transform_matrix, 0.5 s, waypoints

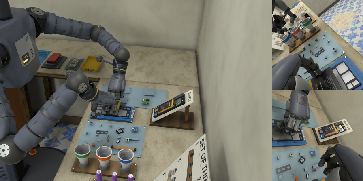R 499 -189 945, 0 0 -100, 71 71 0, 16, tips 17 25 106, 17 69 107, 6 44 74, -10 40 66, -21 39 59. L 489 15 864, -5 -6 -100, 0 100 -6, 45, tips 14 -17 124, 23 -76 125, 6 -78 125, -10 -42 56, -22 -41 51. Base. Camera 714 -1049 1644, -9 83 -55, 99 13 3
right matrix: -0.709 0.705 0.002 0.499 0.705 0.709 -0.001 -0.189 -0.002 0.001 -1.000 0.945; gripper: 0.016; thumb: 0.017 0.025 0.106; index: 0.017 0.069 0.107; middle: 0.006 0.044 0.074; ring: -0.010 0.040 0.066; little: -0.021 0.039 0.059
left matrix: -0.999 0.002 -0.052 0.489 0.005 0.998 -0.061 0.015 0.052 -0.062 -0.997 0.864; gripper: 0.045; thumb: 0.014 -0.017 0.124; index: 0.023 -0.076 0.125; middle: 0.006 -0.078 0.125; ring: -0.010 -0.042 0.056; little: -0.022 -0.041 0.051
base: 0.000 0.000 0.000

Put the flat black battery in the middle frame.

right matrix: -0.709 0.705 0.003 0.499 0.705 0.709 -0.001 -0.188 -0.003 0.001 -1.000 0.945; gripper: 0.017; thumb: 0.018 0.025 0.106; middle: 0.006 0.044 0.075; little: -0.021 0.039 0.060
left matrix: -0.999 0.001 -0.052 0.482 0.005 0.998 -0.065 0.007 0.052 -0.065 -0.997 0.852; gripper: 0.030; thumb: 0.016 -0.031 0.122; index: 0.023 -0.071 0.124; middle: 0.006 -0.070 0.123; ring: -0.011 -0.042 0.057; little: -0.021 -0.041 0.051
